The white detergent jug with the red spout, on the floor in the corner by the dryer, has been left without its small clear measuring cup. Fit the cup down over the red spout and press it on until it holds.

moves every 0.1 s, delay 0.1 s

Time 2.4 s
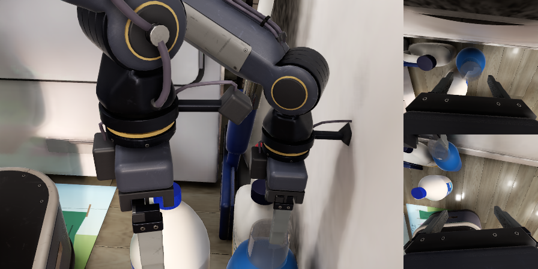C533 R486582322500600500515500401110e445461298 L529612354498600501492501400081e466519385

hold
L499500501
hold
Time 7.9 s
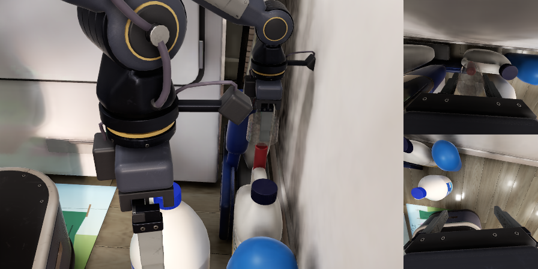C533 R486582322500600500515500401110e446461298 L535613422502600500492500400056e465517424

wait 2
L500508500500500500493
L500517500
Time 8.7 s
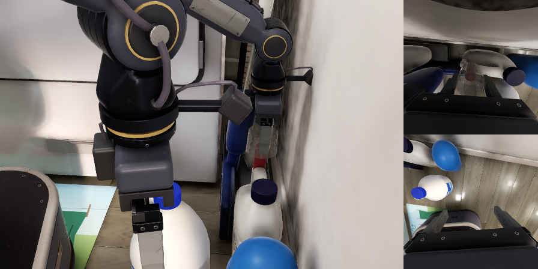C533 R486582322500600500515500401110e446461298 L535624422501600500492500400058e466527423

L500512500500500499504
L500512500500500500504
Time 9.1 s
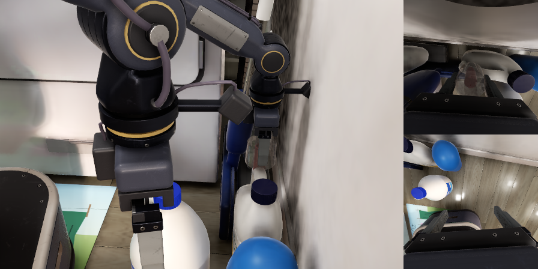C533 R486582322500600500515500401110e446461298 L535628422502600500492500400062e466530422

hold
L497514500499500500504
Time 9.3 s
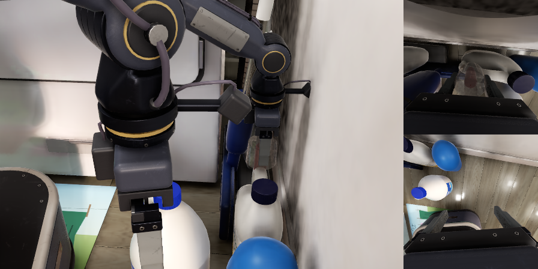C533 R486582322500600500515500401110e446461298 L535628422502600501492501400063e466531422

hold
hold
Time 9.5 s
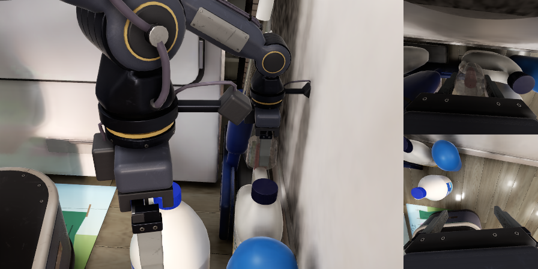C533 R486582322500600500515500401110e446461298 L536628422503600500492501400063e466531422

L497510500
L498507500500500500500
L499504500
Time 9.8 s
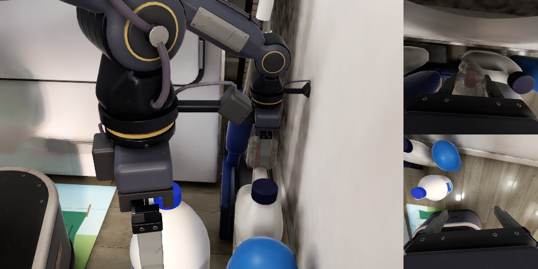C533 R486582322500600500515500401110e446461298 L536628422503600501492501400064e466530422

L499501500500500500504
L499500500
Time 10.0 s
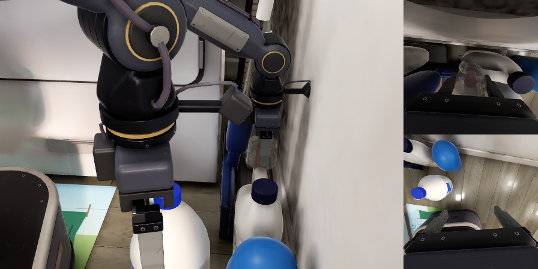C533 R486582322500600500515500401110e446461298 L536628422503600501492501400064e466530422

R499499500 L499498500
hold
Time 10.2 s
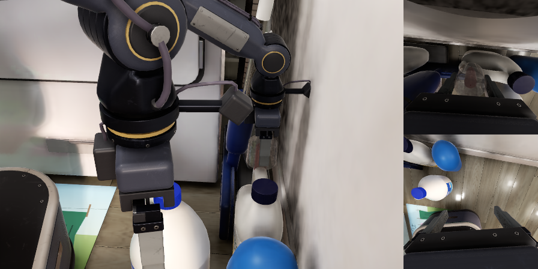C533 R486582322500600500515500401110e445461298 L536628422503600501492501400064e466530422

hold
hold
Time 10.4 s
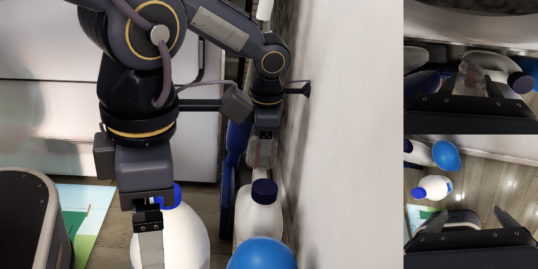C533 R486582322500600500515500401110e445461298 L535628422503600501492501400064e466530422

hold
hold
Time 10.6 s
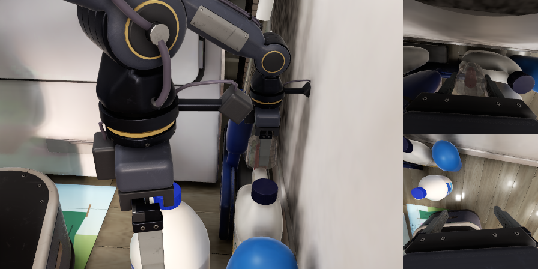C533 R486582322500600500515500401110e445461298 L535628422503600501492501400064e466529422

hold
hold
L500494500
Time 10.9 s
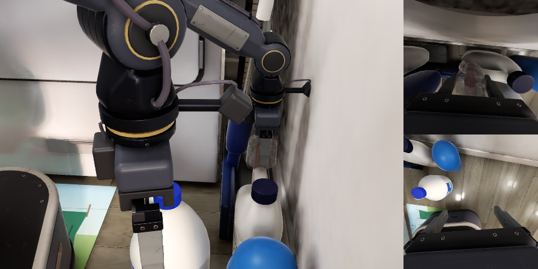C533 R486582322500600500515500401110e445461298 L535628422502600501492501400064e466529422

L500486500
L500477500
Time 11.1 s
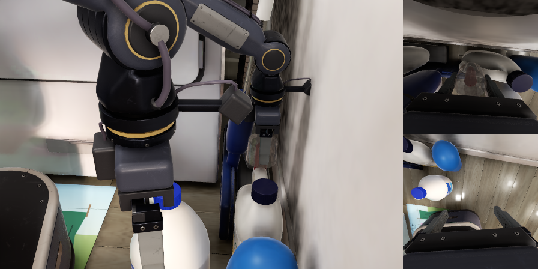C533 R486582322500600500515500401110e445461298 L536625422503600501492501400064e466527422

L499473501
L499475501
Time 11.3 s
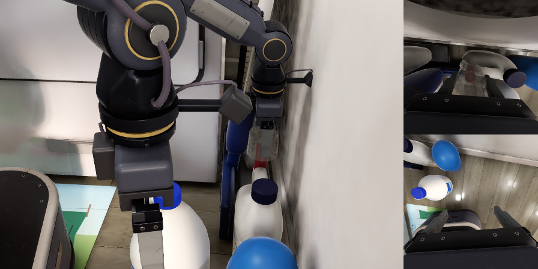C533 R486582322500600500515500401110e445461298 L535619422503600501492501400064e466522423

L499482500
L500491500
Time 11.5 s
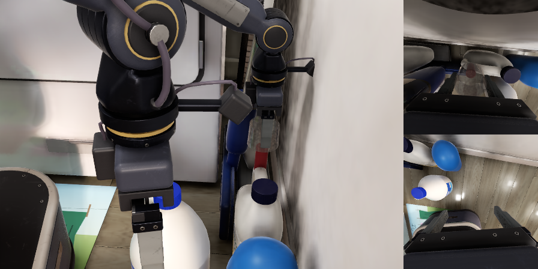C533 R486582322500600500515500401110e445461298 L535615422503600501492501400064e465519423

hold
L499500500
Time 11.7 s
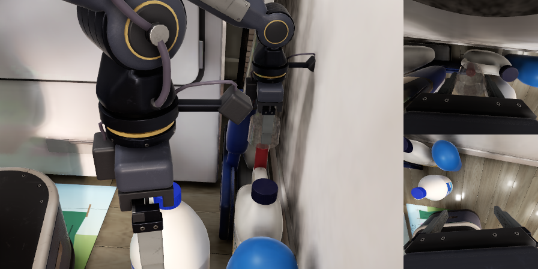C533 R486582322500600500515500401110e445461298 L535614422502600501492501400064e465518423

hold
hold
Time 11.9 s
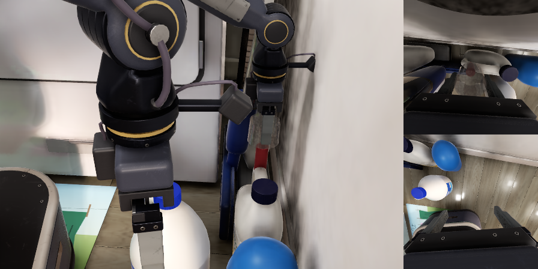C533 R486582322500600500515500401110e445461298 L535614422502600501492501400064e465518423

hold
L500508501
L500516501
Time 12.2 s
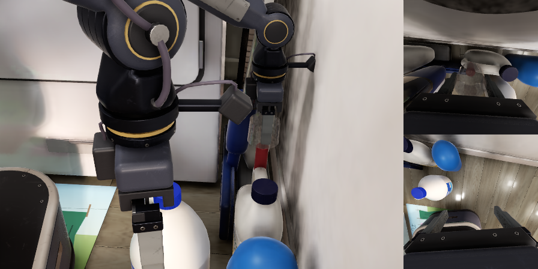C533 R486582322500600500515500401110e445461298 L535614422503600501492501400064e465519423

L500524500
L500526500
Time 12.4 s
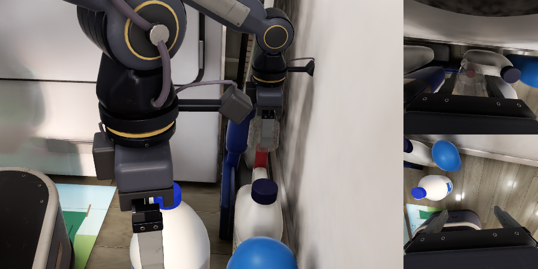C533 R486582322500600500515500401110e445461298 L535619422502600501492501400064e466523423

L499524500
L500517501
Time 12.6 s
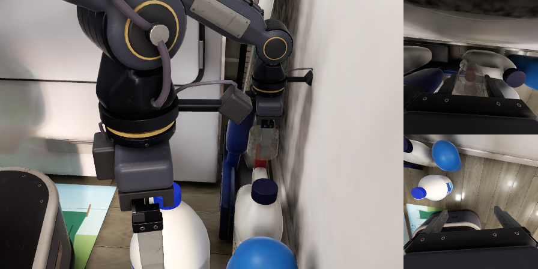C533 R486582322500600500515500401110e445461298 L535625422502600501492501400064e466528422

L500512501
L500511500
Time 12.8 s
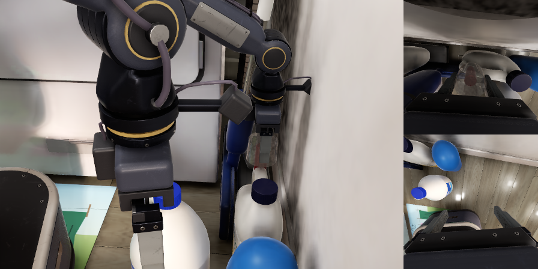C533 R486582322500600500515500401110e445461298 L536628422502600501492501400064e466530422

L500511500
L499514500
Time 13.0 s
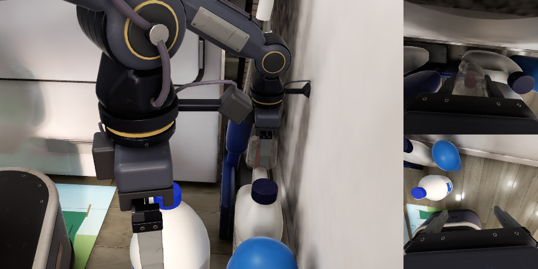C533 R486582322500600500515500401110e446461298 L536628422503600501492501400064e466531422

L498515500
hold
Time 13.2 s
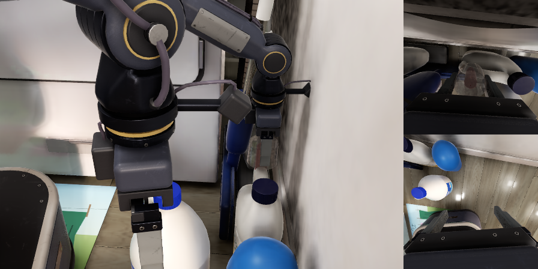C533 R486582322500600500515500401110e446461298 L536628422503600501492501400064e466532421

hold
L497511500
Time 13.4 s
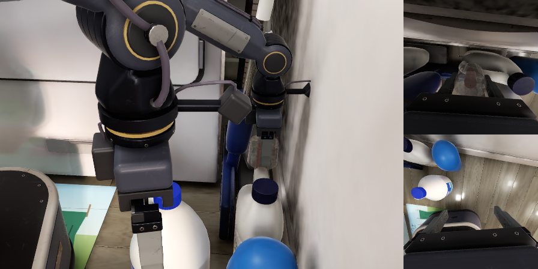C533 R486582322500600500515500401110e446461298 L536628422503600501493501400063e466532421

L498507500
L499504500
L499502500
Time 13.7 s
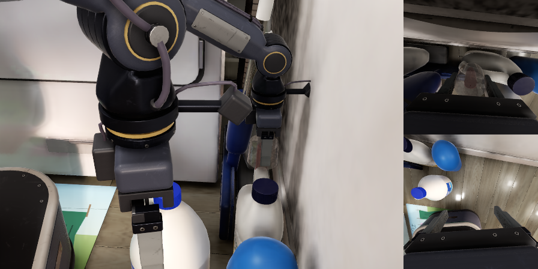C533 R486582322500600500515500401110e446461298 L536628422503600501492501400063e466531421

L499501500
L499500500
hold
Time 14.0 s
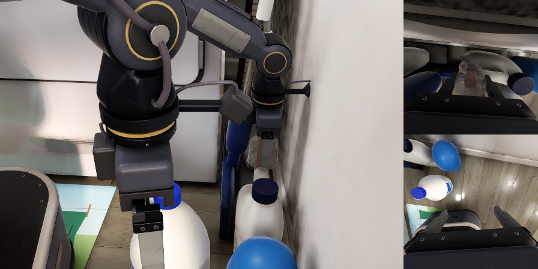C533 R486582322500600500515500401110e445461298 L536628422503600501492501400063e466531422

hold
L500501500499500500522
L500502500
hold
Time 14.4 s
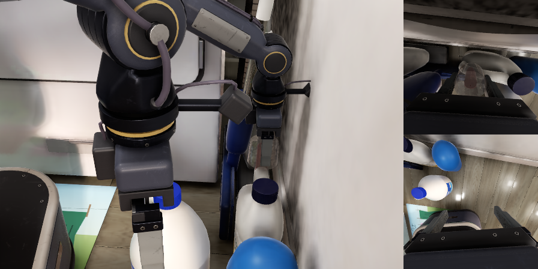C533 R486582322500600500515500401110e445461298 L536628422503600501492501400068e466531421

hold
L499500500
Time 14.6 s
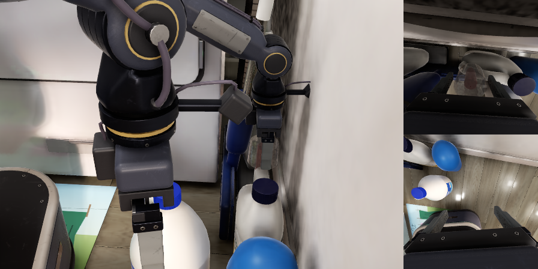C533 R486582322500600500515500401110e445461298 L537629422503600500492501400085e466532422

hold
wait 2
L500492500
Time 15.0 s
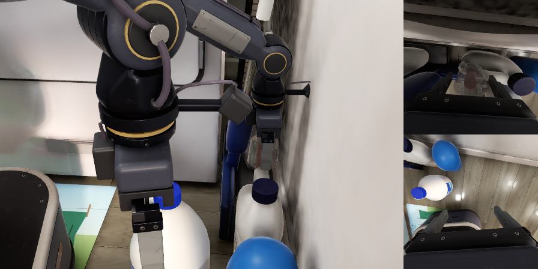C533 R486582322500600500515500401110e445461298 L536629422503600500492500400085e466532422

L500482500
L499468499
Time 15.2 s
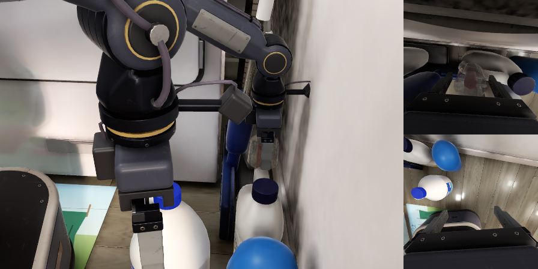C533 R486582322500600500515500401110e445461298 L536627422503600500492500400085e466529422

L497460497
L494456490
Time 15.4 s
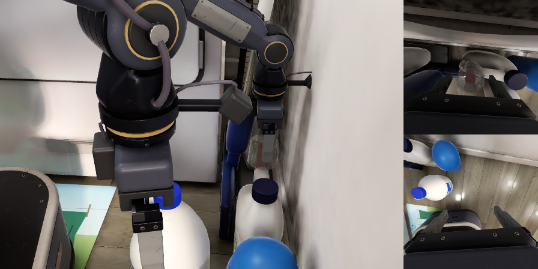C533 R486582322500600500515500401110e445461298 L536619421503600500492500400085e465520423

L490463482e493463499
L490473481
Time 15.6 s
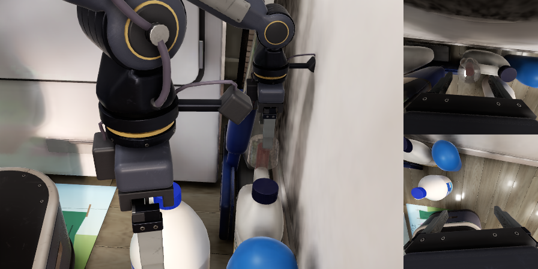C533 R486582322500600500515500401110e445461298 L535610419503600500492500400085e464512423

L492485486
L495493493
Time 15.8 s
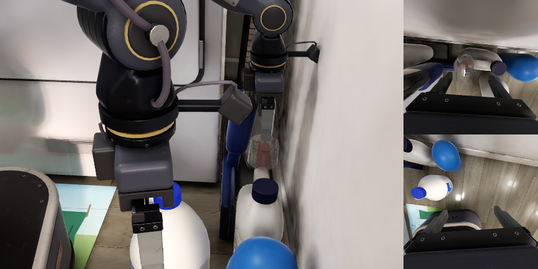C533 R486582322500600500515500401110e445461297 L533605415503600500492500400085e463507422

hold
hold
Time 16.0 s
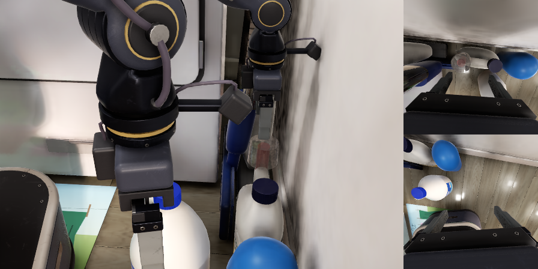C533 R486582322500600500515500401110e445461298 L532604414503600500492500400085e462507422

L500500500
hold
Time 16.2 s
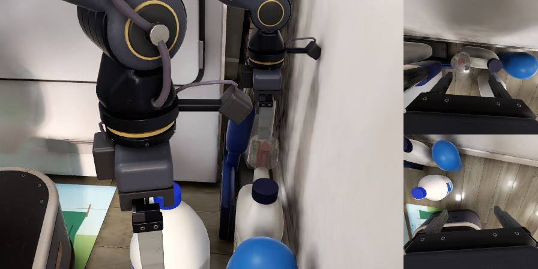C533 R486582322500600500515500401110e445461298 L532604414503600500492500400085e462507422

hold
hold
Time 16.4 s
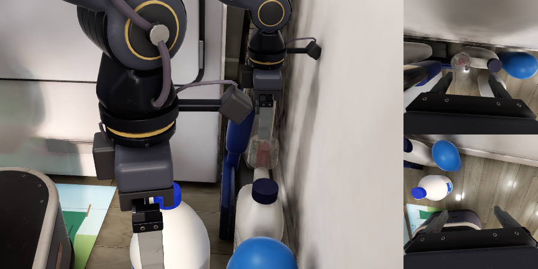C533 R486582322500600500515500401110e445461298 L532604414503600500492500400085e462507422

L500500500
hold
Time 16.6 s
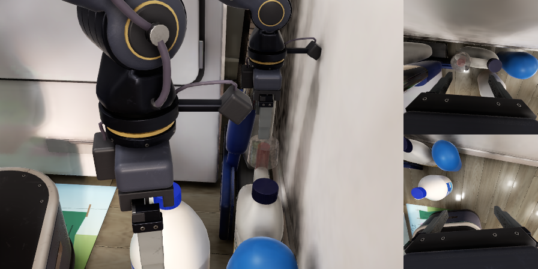C533 R486582322500600500515500401110e445461298 L532604413503600500492500400085e463507422

hold
hold
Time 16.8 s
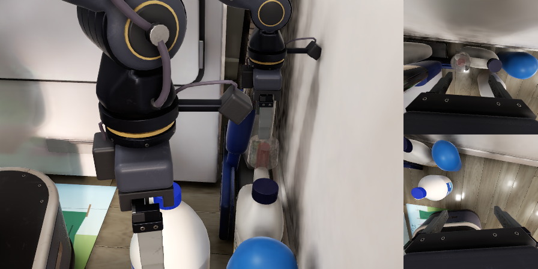C533 R486582322500600500515500401110e445461298 L532604413503600500492500400085e463507422

done
